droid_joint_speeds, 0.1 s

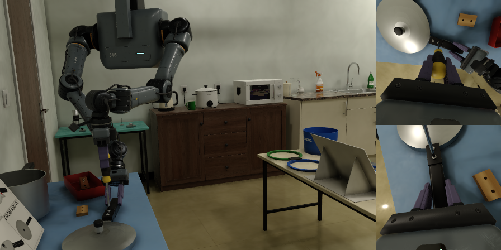R joints 51 -5 -120 49 -8 -41 -63, 526 75 35, 65 15 -74, 23 -97 0, 34. L joints 36 -8 -8 58 -24 -95 147, 603 92 207, 0 1 -100, -93 -37 0, 29. Torso joints 628. Base. Camera 1608 592 513, -96 -20 -17, -20 98 -4

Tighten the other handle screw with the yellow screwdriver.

[0.00, 0.00, 0.00, 0.00, 0.00, 0.00, 0.00, 1.00, 0.15, 0.03, 0.14, -0.24, -0.90, 0.09, -1.44, 1.00, 0.000, 0.000, 0.000, 0.00]
